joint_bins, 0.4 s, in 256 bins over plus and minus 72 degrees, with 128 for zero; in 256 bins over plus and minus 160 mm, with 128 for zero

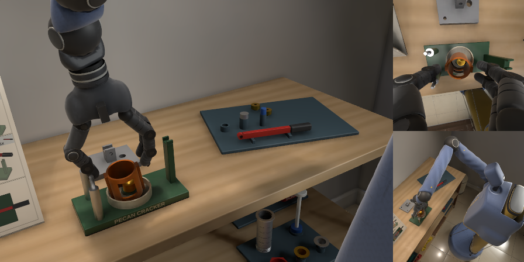R joints 128 -18 -107 97 -67 30 -61, 537 331 109, 10 -14 -99, -10 -99 13, 78, tips 0 -51 176, 15 49 178, -15 49 178. Torso joints 569. Camera -75 464 481, 79 -40 -46, -47 -88 -4

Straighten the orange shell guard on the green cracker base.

126 127 126 128 129 125 129 131 128 128 128 128 128 128 128 128 128 128
